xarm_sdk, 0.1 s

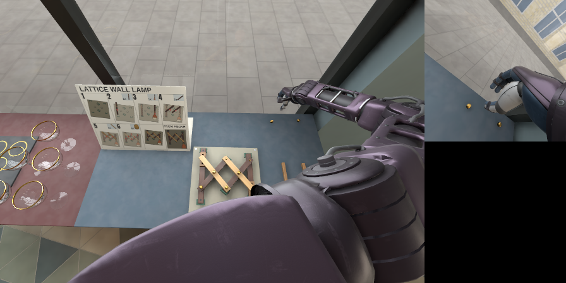R 447 -495 143, 0 0 -100, 92 -40 0, 28, tips 13 19 105, 20 59 105, 5 60 105, -8 34 55, -17 33 50. Base. Head -22 63. Camera 108 -28 744, 42 -17 -89, -38 -92 0
arm.set_servo_cartesian([447.3, -494.9, 143.3, 179.9, 0.2, 66.5])
arm.set_gripper_position(294)
arm.move_thumb(13.0, 18.8, 104.9)
arm.move_index(20.2, 59.1, 104.8)
arm.move_middle(5.2, 59.6, 105.4)
arm.move_ring(-8.3, 33.9, 55.1)
arm.move_little(-17.5, 32.7, 49.9)
base.move(0.0, 0.0, 0.0)
head.move(-22.3, 62.9)

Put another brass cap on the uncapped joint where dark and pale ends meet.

arm.set_servo_cartesian([447.5, -495.1, 120.2, 179.9, 0.2, 66.6])
arm.set_gripper_position(293)
arm.move_thumb(13.1, 18.9, 104.9)
arm.move_index(20.2, 59.4, 104.8)
arm.move_middle(5.2, 60.3, 105.4)
arm.move_ring(-8.3, 34.1, 55.1)
arm.move_little(-17.6, 32.9, 49.6)
